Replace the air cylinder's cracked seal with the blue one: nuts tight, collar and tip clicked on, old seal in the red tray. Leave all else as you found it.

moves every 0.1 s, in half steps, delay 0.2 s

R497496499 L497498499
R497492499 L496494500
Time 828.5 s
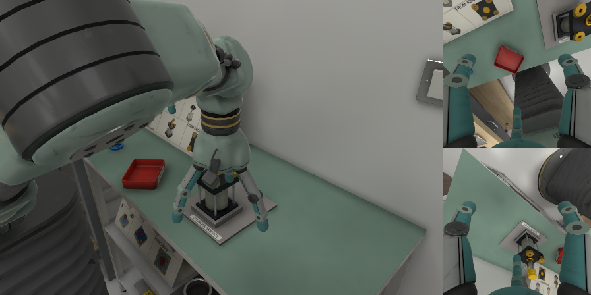C530 R501592360500600500422500563142t500418647i571541647m429541647e480512296 L455577444500600500577500437142t500582647i571459647m429459647e388528464

R497482499e505486504 L496482500e504488498
R496466500e505470504 L496466500e504470498
R496450500e503454505 L497448499e504454498
R496438500e500446504 L497438499e503446494
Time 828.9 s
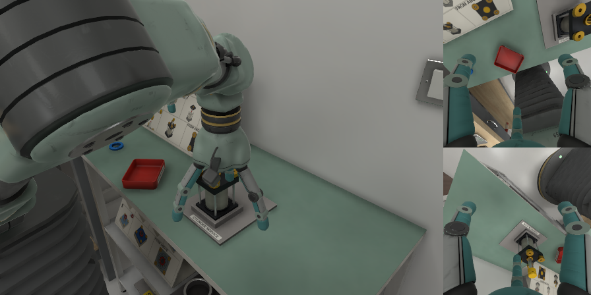C530 R501589360500600500422500563142t500418647i571541647m429541647e480510296 L455574444500600500577500437142t500582647i571459647m429459647e388526464

R497436499e500446504 L497438499e503446494
R497442499e502448504 L497442499e504448495
R497446499e503448505 L496446500e504450498
R497448499e505450504 L496448500e504452498
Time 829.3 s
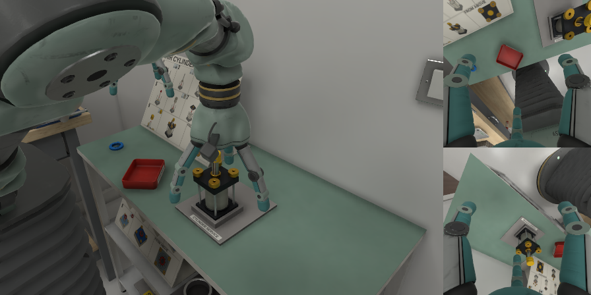C530 R501579360500600500422500563142t500418647i571541647m429541647e479500296 L455564444500600500577500437142t500582647i571459647m429459647e388516463

R497446499e503450505 L496448500e504452498
R497448499e505452504 L497450499e504454498
R497448499e505452504 L497450499e504454498
R497450499e505452504 L497450499e504454500
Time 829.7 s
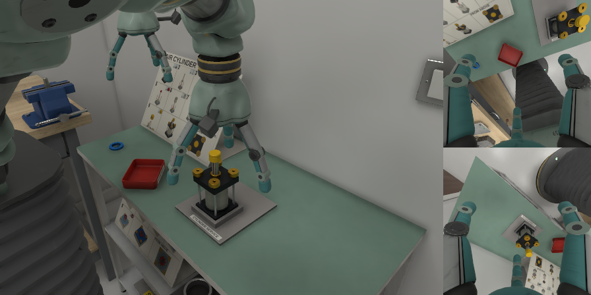C530 R501570360500600500422500563142t500418647i571541647m429541647e479491296 L455555444500600500577500437142t500582647i571459647m429459647e388507463

R496458500e509454504 L496458500e504458503
R496472500e510466506 L496472500e505470504
hold
hold
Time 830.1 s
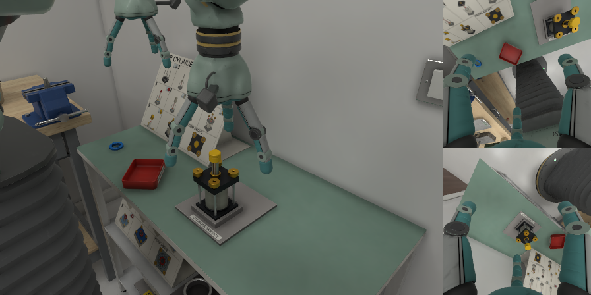C530 R501562360500600500422500563142t500418647i571541647m429541647e480483296 L455547444500600500577500437142t500582647i571459647m429459647e388499464

hold
hold
hold
B500499500
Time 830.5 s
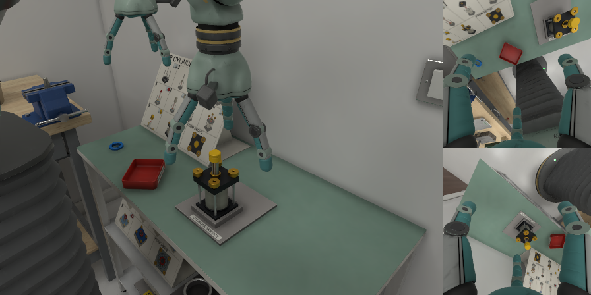C530 R501562360500600500422500563142t500418647i571541647m429541647e480482296 L455547445500600500577500437142t500582647i571459647m429459647e388498464

B499492496
B497480489
L503496492 B495467482
B494458477
B494454475
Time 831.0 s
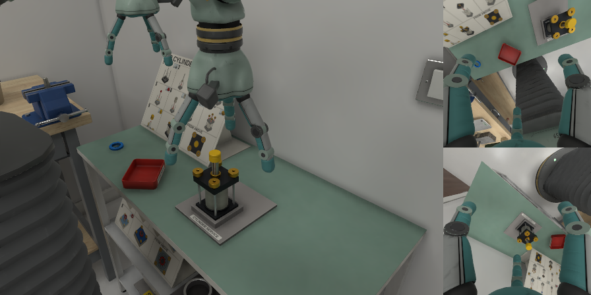C530 R504562355500600500424501565142t500418647i571541647m429541647e483482286 L459547440500600499576499435142t500582647i571459647m429459647e397498458

B494456476
B495463480
B496474486
B498489494
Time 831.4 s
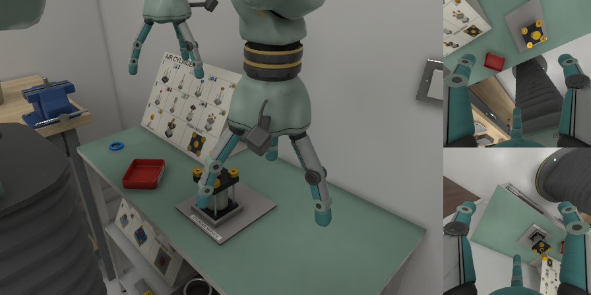C530 R519563328499600501429499570142t500418647i571541647m429541647e490482265 L481547415499600501571501430142t500582647i571459647m429459647e416498442

hold
hold
hold
hold
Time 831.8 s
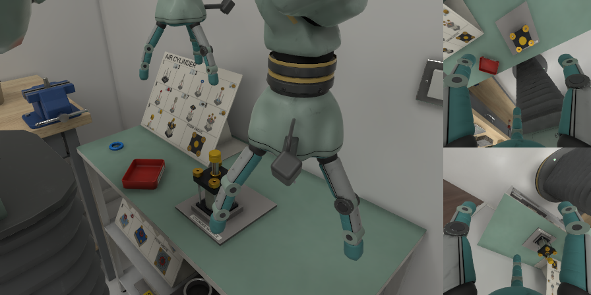C530 R519562324500600500430500571142t500418647i571541647m429541647e491482262 L482547413500600500570500429142t500582647i571459647m429459647e418498440

hold
hold
hold
hold
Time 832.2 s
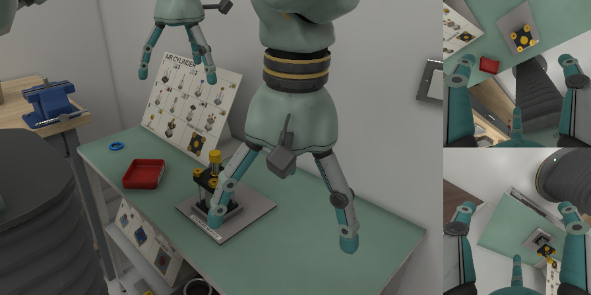C530 R520563323500600501430499571142t500418647i571541647m429541647e491483261 L484547411500600500570500428142t500582647i571459647m429459647e419498439

hold
hold
hold
L498498496
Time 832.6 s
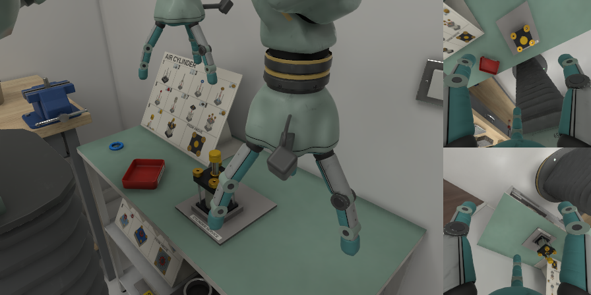C530 R519562324500600500430500571142t500418647i571541647m429541647e491482262 L483547413500600500570500429142t500582647i571459647m429459647e418498439

hold
hold
hold
hold
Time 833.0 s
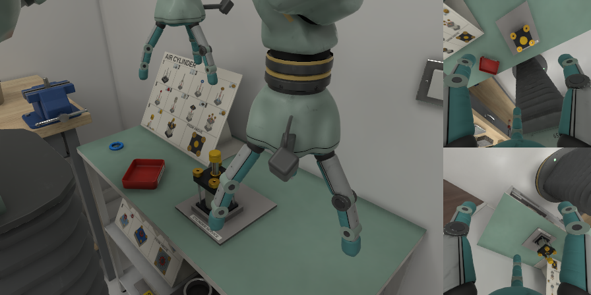C530 R520562323500600500430499571142t500418647i571541647m429541647e491482262 L483547412500600500570500428142t500582647i571459647m429459647e419498439

R494496510500498500500t500502500i498499500m502499500 L488502506
R491498521500496500500t500511500i491495500m509495500 L477508512
R486498541500492500500t500512500i490494500m510494500 L456522528
R481496562500488500500t500510500i491495500m509495500 L435534541
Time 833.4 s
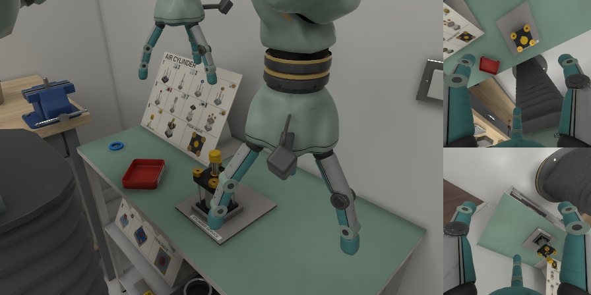C530 R519562324500600500429500571142t500420647i569540647m431540647e492482263 L482547413500600500570500429142t500582647i571459647m429459647e417499441

R476496583499482498500t500507499i491495499m509495499 L416544555
R471496599500480500500t500506500i491495500m509495500 L404550562
R469498604502478499500t500505500i491495500m509495500e536490594 L399554566
R468498607502478499500t500506500i490494500m510494500e541504591 L397556565
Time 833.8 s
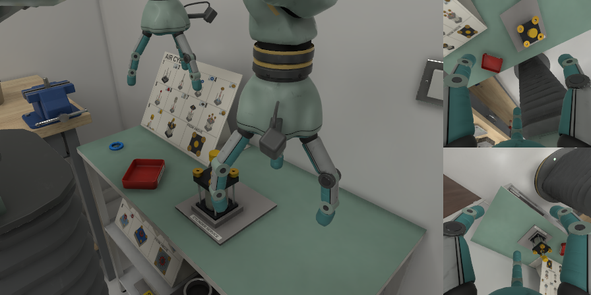C530 R516562335500600500424500565115t500434647i556533647m444532647e495478275 L471554420500600500570500429142t500582647i571459647m429459647e406503453

R469498604502478499500t500507500i490494500m510494500e546520589 L398556565
R469498604503478501500t500508500i490494500m510494500e549532589 L397556563
R469498604501478502500t500508500i490494500m510494500e549540589 L398556565
R470498606503478501500t500508500i490494500m510494500e545542594 L397556565
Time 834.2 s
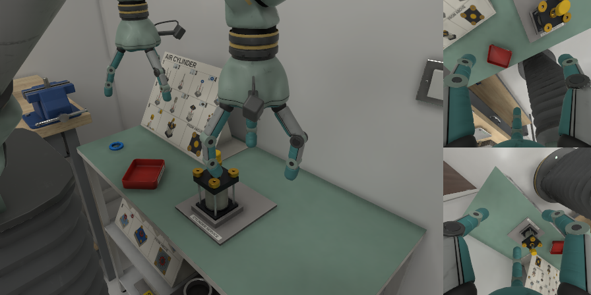C530 R511562355501600499416501554092t500441647i545526647m455526647e502480291 L453564432500600500570500429142t500582647i571459647m429459647e388511465

R468498607502478499500t500508500i490494500m510494500e537538600 L397556567
R470498606502480499500t500509500i489494500m511494500e522530603 L398556565
R471498599500480500500t500512500i489494500m511494500e513524602 L411550558
R472498594501480502500t500512500i495497500m505497500e521548593 L421544548
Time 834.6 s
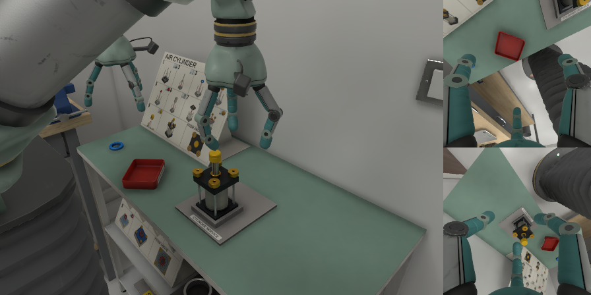C530 R506562374500600500409500542067t500451647i533519647m467519647e509486308 L435575444500600500570500428142t500582647i571459647m429459647e368518472

R475498581503482501500t500512500i495497500m505497500e537582580 L440532536
R482500564502486499500t500512500e551618571 L457520525
R489500540502492499500t500511497i484491494m516491494e543612552 L473514517
R496498518t500503500i499499500m501499500e526574529 L477510512
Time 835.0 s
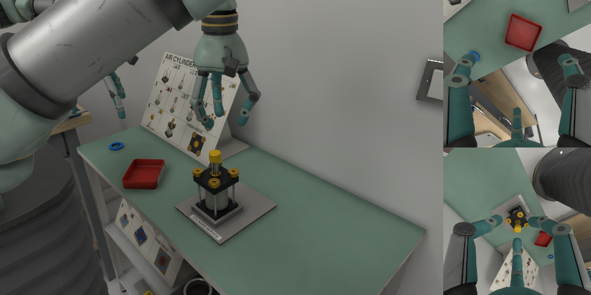C530 R501562390500600499405500531045t500466647i525514647m475514647e514498323 L422583452500600500570500429142t500582647i571459647m429459647e354523474

Rt500501501 L481508508
Ri507504502m493504502 L486502503
Rt500501500
L497498499
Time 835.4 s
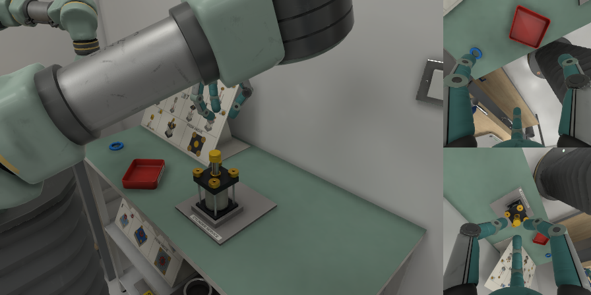C530 R501562394501600500404500529035t500472647i521512646m479512646e517507326 L418585455500600500570500428142t500582647i571459647m429459647e350524474

hold
hold
hold
hold
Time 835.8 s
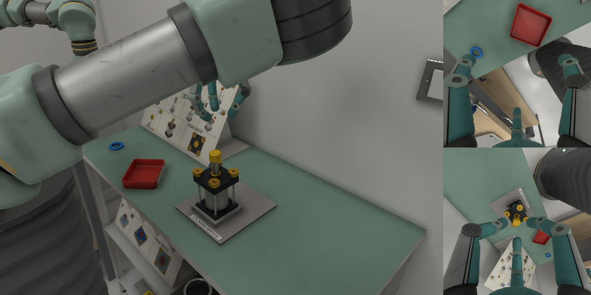C530 R500562394501600500404501529038t500473646i524513646m476513646e517507326 L418585455500600500570500428142t500582647i571459647m429459647e350524473

R497496495 L497496495
L499494494
R497496495
L501496497
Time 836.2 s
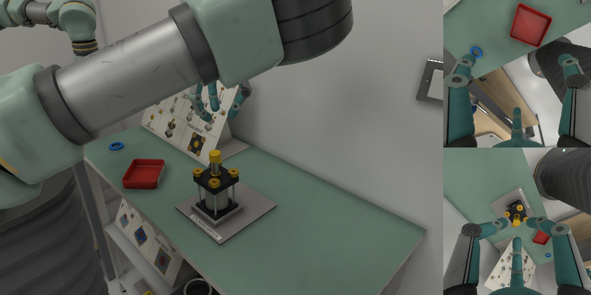C530 R500562394501600500404501529038t500473646i524513646m476513646e517506326 L418585455500600500570500428142t500582647i571459647m429459647e350524473

hold
hold
hold
R501496497
R503496494
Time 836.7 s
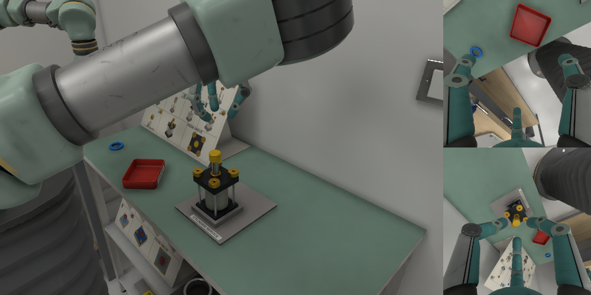C530 R500562394501600500404501529038t500473646i524513646m476513646e517506326 L418585455500600500570500428142t500582647i571459647m429459647e350524474

R509494491499502498500
R513490486498502496500
R518486484499504494500
R523484479498506492500
R529482474500506491500e494476480
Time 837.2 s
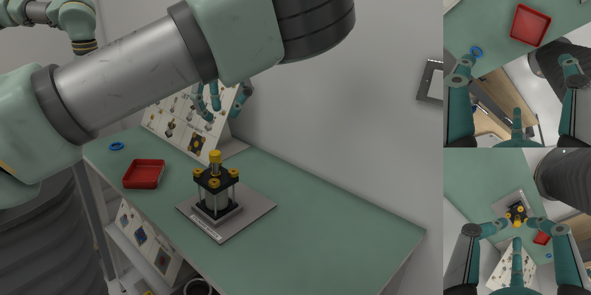C530 R502561393502600499404502530038t500473646i524513646m476513646e517505324 L418585455500600500570500428142t500582647i571459647m429459647e350524474

R533478469499506489500e491470475
R537474463498508488500e490468469
R540472456498510488500e490468467
R547468451497512486500e488466464
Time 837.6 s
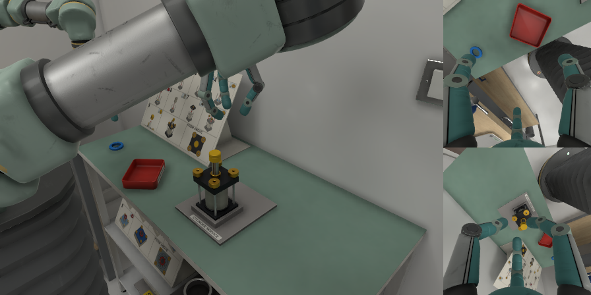C530 R508558388508600499406508533038t500473646i524513646m476513646e516500319 L418585455500600500570500428142t500582647i571459647m429459647e350524474

R548464445497512486500e485464458
R552462439497514486500e483464455
R552460432497514486500e482464448
R551458426497516486500e480464445
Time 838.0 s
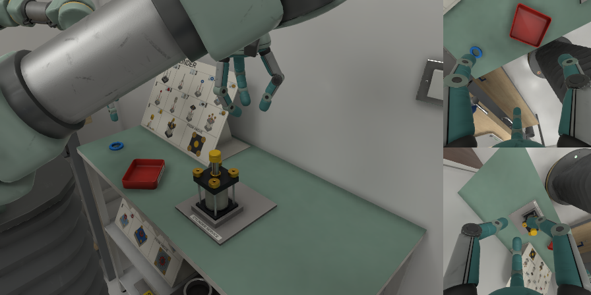C530 R516553380516599496410516540038t500473646i524514646m476513646e513494311 L418585455500600500570500429142t500582647i571459647m429459647e350524473

R552456419497518486500e477466440
R551456412498520488500e475468434
R548456407498520488500e471470432
R545456400499520489500e471476427
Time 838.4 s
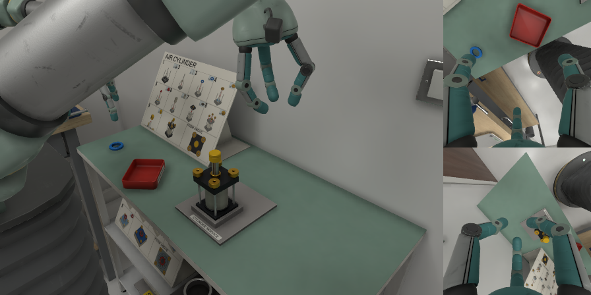C530 R526546367523597493416524548038t500473646i524514646m476514646e510488299 L418585455500600500570500428142t500582647i571459647m429459647e350524474

R542460395500522491500e469480424
R537464390501522493500e467486420
R533470386503522494500e465492419
R527476384504522495500e464498417
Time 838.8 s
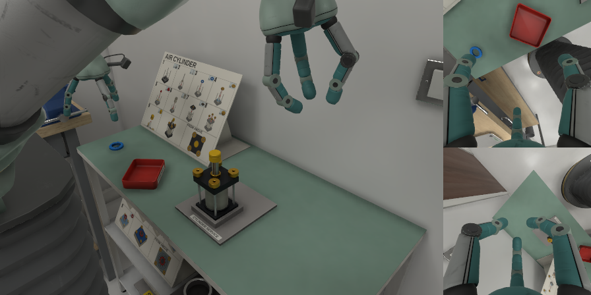C530 R535538349528596490424528559038t500473646i524514646m476514646e504484284 L418585455500600500570500428142t500582647i571459647m429459647e350524474

R520484383504522498500e464506417
R515492386504520500500e467512420
R510500389506520503500e467522420
R505508393509518504500e468528422 L497498499
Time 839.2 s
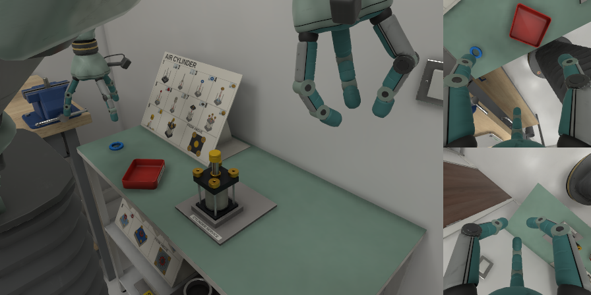C530 R540535328528595489433528569038t500473646i524514646m476514646e497485267 L418585455500600500570500428142t500582647i571459647m429459647e350524474

R499520399510516506500e470538425
R495528408511514508500e475544430
R490538417510512511500e478550437
R488544430511510512500e483556441
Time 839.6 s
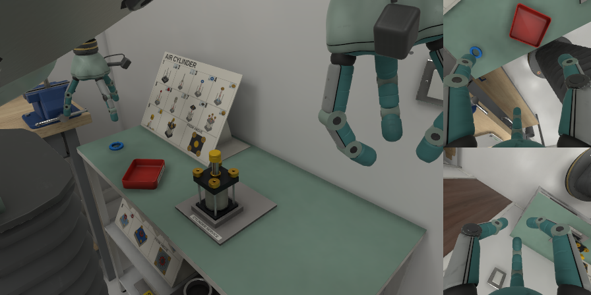C530 R541538310524597492440521577038t500473646i524514646m476514646e492492252 L418585455500600500570500428142t500582647i571459647m429459647e350524474

R487552441514506513500e487560448
R485556454515502515500e492566455
R482560466515498515500e498570462
R481562481515496515500e502570470
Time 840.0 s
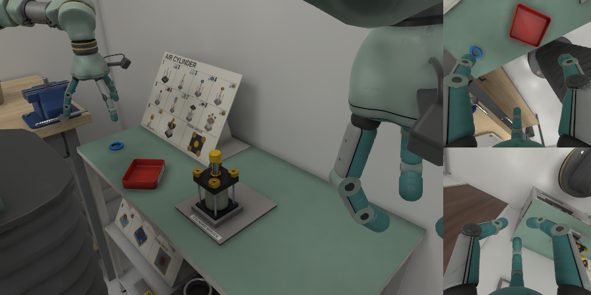C530 R540546298516599500443510582038t500473646i524514646m476514646e489503242 L418585455500600500570500428142t500582647i571459647m429459647e350524474

R481562494515494515500e509572479
R480562508513490516500e517572489
R479558520512486514500e521568496
R480554531511484512500e524564503
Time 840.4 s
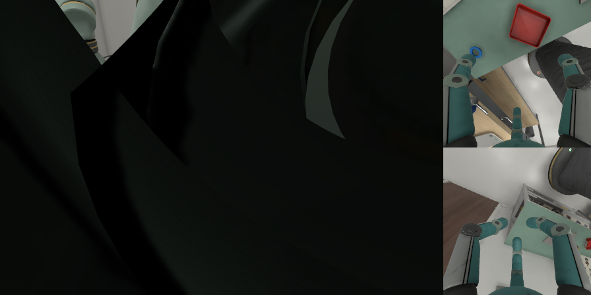C530 R537558295507599509440496580038t500473646i524514646m476514646e489516236 L418585454500600500570500428142t500582647i571459647m429459647e350524474

R481548537510482511500e527562508
R480544544510480511500e533562516
R481538550509476509500e537556523
R482532557508474507500e540546529
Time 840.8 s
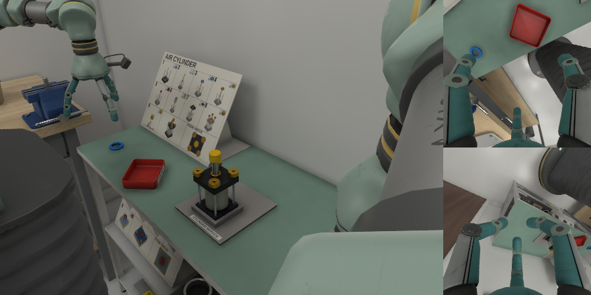C530 R534568301497599516433486573038t500473646i524514646m476514646e493527237 L418585455500600500570500429142t500582647i571459647m429459647e350524474

R481526559507474505500e542538532
R481518559505474504500
R480512558504474503500
R482506557503474501500
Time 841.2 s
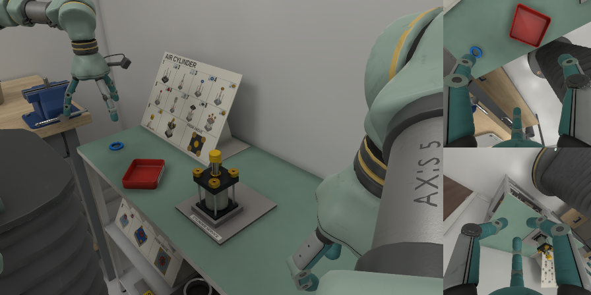C530 R531574311490597520423479561038t500473646i524514646m476514646e499534243 L418585455500600500570500428142t500582647i571459647m429459647e350524473

R483502554501474497500e536508542 Le502500499
R484498551498476496500e536498542 Le502500499
R484492547498476496500e531492542
R486490543497476495500e531488542 Le502502499
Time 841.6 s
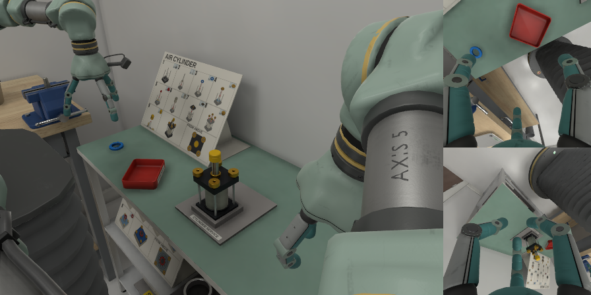C530 R528576321486597519415479548038t500473646i524514646m476514646e506536249 L418585455500600500570500428142t500582647i571459647m429459647e350524474

R486488539495478494500e529486542
R489486535495478494500e524480537
R489484531495480494500e521474536
R492484527494482492500e518474531
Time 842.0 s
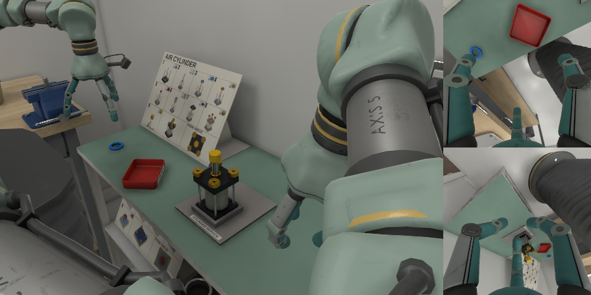C530 R526574328487598515408483536038t500473646i524514646m476514646e510534256 L418585455500600500570500428142t500582647i571459647m429459647e350524473

R491482523494484492500e516472530
R494482519494486492500e514470531
R494482514494486492500e511472526
R495482512494488492500e509474522
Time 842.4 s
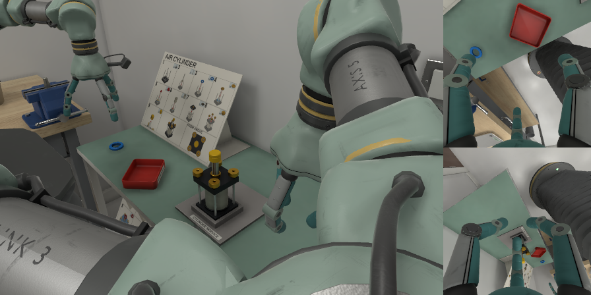C530 R525572333490599510404488526038t500473646i524514646m476514646e513529261 L418585455500600500570500428142t500582647i571459647m429459647e350524473

R496482509494490492500e508470523
R497484506494490492500
R497484506494492492500
R497486504495494494500
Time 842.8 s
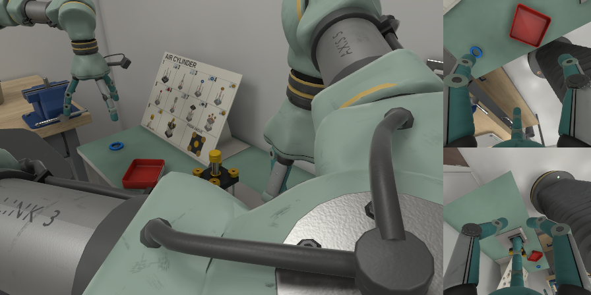C530 R524569335495600505402494519038t500473646i524514646m476514646e514524264 L418585455500600500570500428142t500582647i571459647m429459647e350524473

R497486504495494496500e503478514
R498488501495496496500e501478511
R498490501498496496500e500482509
R497492499498498496500
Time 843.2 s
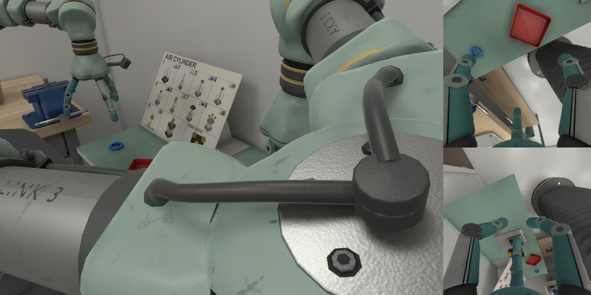C530 R524567336498600501401498515038t500473646i524514646m476514646e514521266 L418585455500600500570500428142t500582647i571459647m429459647e350524473

R497494499499498498500
R497494499
hold
hold
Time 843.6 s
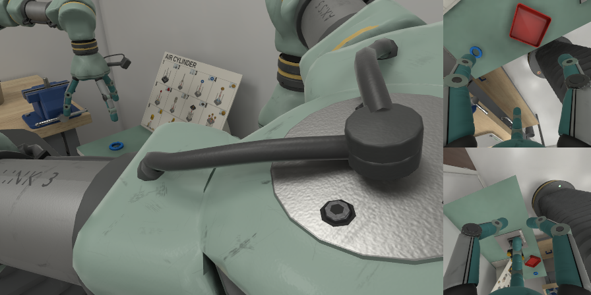C530 R525566336500600500401500513038t500473646i524514646m476514646e514520267 L418585455500600500570500428142t500582647i571459647m429459647e350524473

hold
hold
hold
R496498502
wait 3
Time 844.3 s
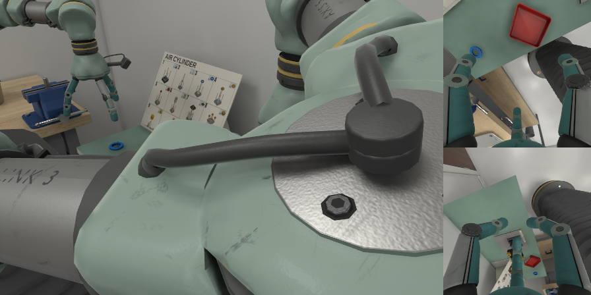C530 R525566336500600500401500513038t500473646i524514646m476514646e514520267 L418585455500600500570500428142t500582647i571459647m429459647e350524473

R495498503
R492500511
R488504524500498500500
R484508538
R477514555500496500500
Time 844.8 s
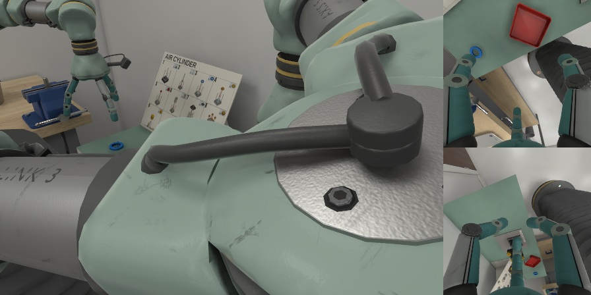C530 R524566337500600500401500513038t500473646i524514646m476514646e515519269 L418585455500600500570500428142t500582647i571459647m429459647e350524473

R473518568
R468520578499496498500
R467520583500496500500
R466522586500496500500
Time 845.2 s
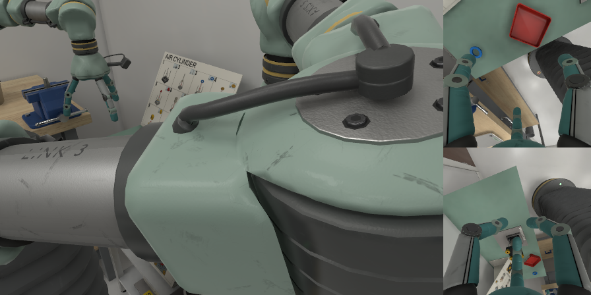C530 R520569348500600500401500511038t500473646i524514646m476514646e519518279 L418585455500600500570500428142t500582647i571459647m429459647e350524473

R466522586502496499500
R466522586502496499500
R466522586502496499500
R466522586500496500500e507500596
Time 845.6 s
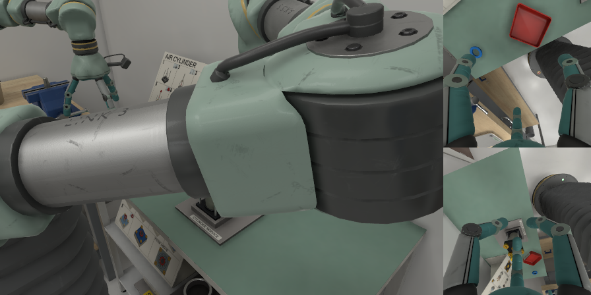C530 R514574363500600499400500509038t500473646i524514646m476514646e522518295 L418585455500600500570500428142t500582647i571459647m429459647e350524473

R466522586500496500500
R465522584500496500500
R465524584503496501500
R466524586503496501500
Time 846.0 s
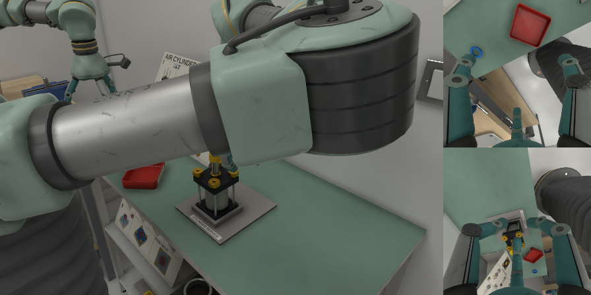C530 R508578379500600499400500506038t500473646i524514646m476514646e523518312 L418585455500600500570500428142t500582647i571459647m429459647e350524473

R467522583502496499500
R468520578502496499500
R472518571502496499500
R476516562
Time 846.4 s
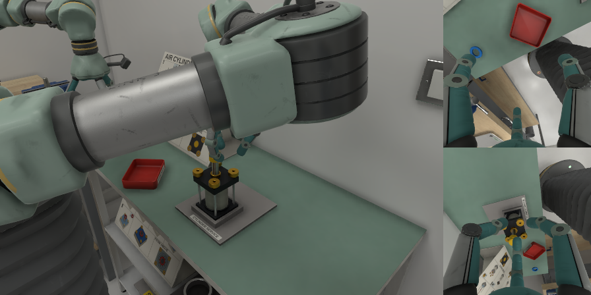C530 R502583394500600499400500504038t500473646i524514646m476514646e521520328 L418585455500600500570500428142t500582647i571459647m429459647e350524473

R479514551500498500500
R483510541500498500500
R487508532
R491504521502498499500
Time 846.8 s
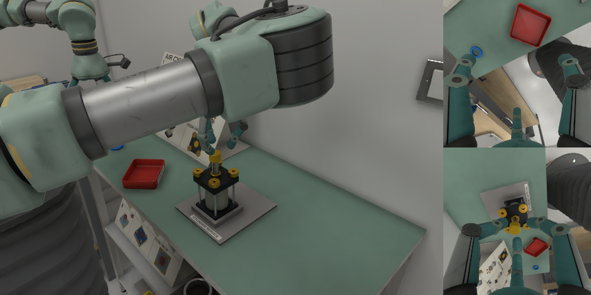C530 R498586405500600499400500502038t500473646i524514646m476514646e518522338 L418585455500600500570500428142t500582647i571459647m429459647e350524473

R495502512
R497500504
R498498501
hold
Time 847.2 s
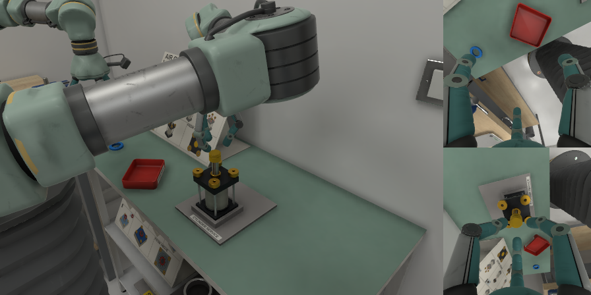C530 R496587409500600500400500501038t500473646i524514646m476514646e516523341 L418585455500600500570500428142t500582647i571459647m429459647e350524473

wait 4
R500498496
hold
hold
R500498496
hold
hold
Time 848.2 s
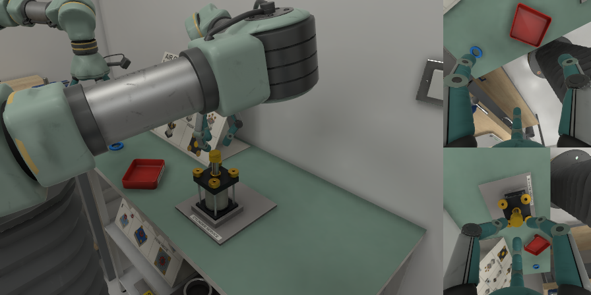C530 R496587409500600500400500501038t500473646i524514646m476514646e516523342 L418585455500600500570500428142t500582647i571459647m429459647e350524473

R501504497
R501512497
R503526496
R503534496
R501534497
R501530497
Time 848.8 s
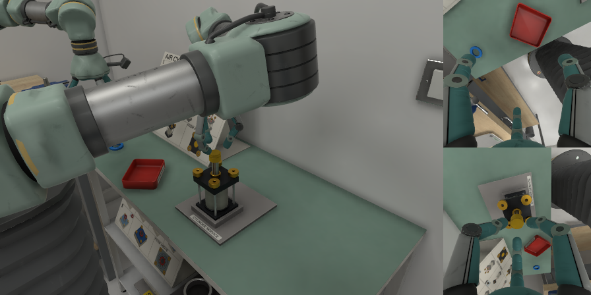C530 R497590409500600500400500501038t500473646i524514646m476514646e517525342 L418585455500600500570500428142t500582647i571459647m429459647e350524473

R499520498
R498514496
hold
hold
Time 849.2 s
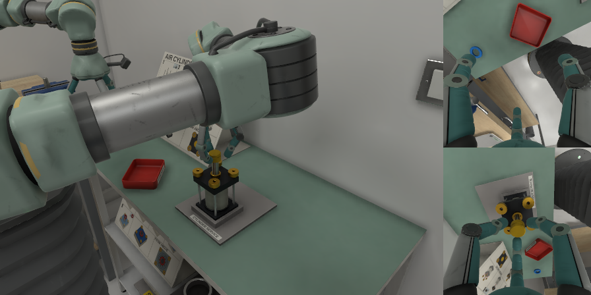C530 R497596409500600500400500501038t500473646i524514646m476514646e517528342 L418585455500600500570500428142t500582647i571459647m429459647e350524473

R501500497
hold
hold
hold
